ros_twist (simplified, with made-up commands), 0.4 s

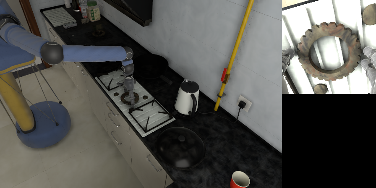R 683 -818 31, 0 0 -100, 22 98 0, 146, tips 0 -85 177, 15 83 178, -15 84 178. Base. Camera 208 -1867 1114, 35 65 -68, 88 -48 -1

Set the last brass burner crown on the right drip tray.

twist: {linear: {x: 0.000, y: 0.000, z: 0.000}, angular: {x: 0.00, y: 0.00, z: 0.00}}
gripper: {position: 0.135}
thumb: {thumb_x: 0.000, thumb_y: 0.002, thumb_z: -0.001}
index: {index_x: 0.000, index_y: -0.011, index_z: -0.001}
middle: {middle_x: 0.000, middle_y: 0.007, middle_z: -0.001}
cmd_vel: {linear: {x: 0.000, y: 0.000}, angular: {z: 0.000}}
